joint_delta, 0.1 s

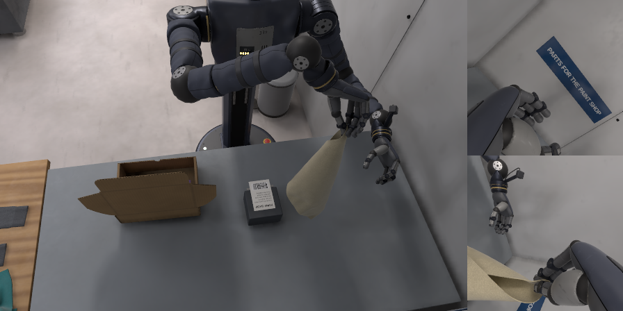R joints 102 4 -60 72 81 -73 -46, 584 132 536, 66 9 -74, -20 98 -6, 0, tips 18 43 125, 24 53 127, 7 45 125, -13 47 122, -27 49 109. L joints -1 29 12 107 78 -29 46, 580 313 265, 57 -82 0, -82 -57 0, 40, tips 15 -19 124, 21 -74 125, 4 -74 126, -12 -75 121, -27 -76 110. Torso joints 799. Base. Camera 986 -214 1196, -49 9 -87, 14 99 3

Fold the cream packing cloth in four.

R500499500499500500500500t502534482i495479490m497492495r500500500l499500500 L499500500502497500503498t500498500i500502500m500502500r500501500l500500500 B500500500
